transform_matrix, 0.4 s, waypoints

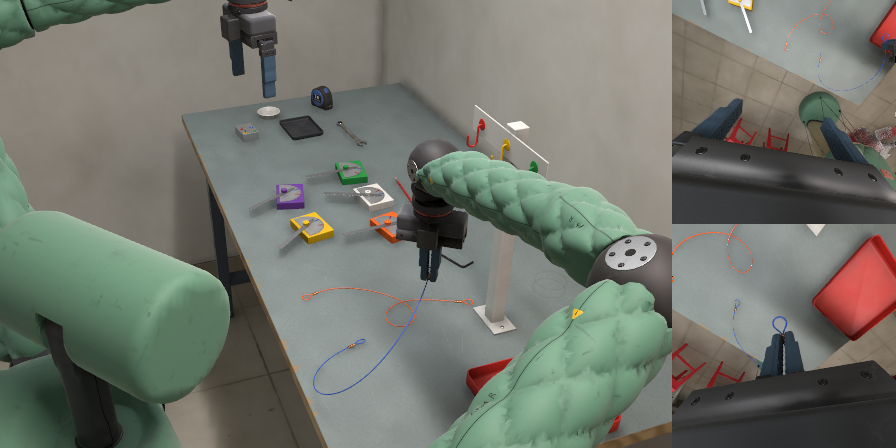R 683 306 226, 1 0 -100, 65 -76 1, 5. L 513 605 517, 0 0 -100, 0 -100 0, 110. Camera -6 -544 1010, 43 73 -53, 86 -52 -1
right matrix: 0.759 0.651 0.008 0.683 0.651 -0.759 -0.001 0.306 0.005 0.005 -1.000 0.226; gripper: 0.005
left matrix: 1.000 0.001 -0.002 0.513 0.001 -1.000 -0.001 0.605 -0.002 0.001 -1.000 0.517; gripper: 0.110

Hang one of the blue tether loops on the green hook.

right matrix: 0.827 0.562 0.001 0.708 0.562 -0.827 0.001 0.311 0.002 0.000 -1.000 0.346; gripper: 0.000
left matrix: 1.000 0.001 -0.001 0.514 0.001 -1.000 0.000 0.605 -0.001 0.000 -1.000 0.517
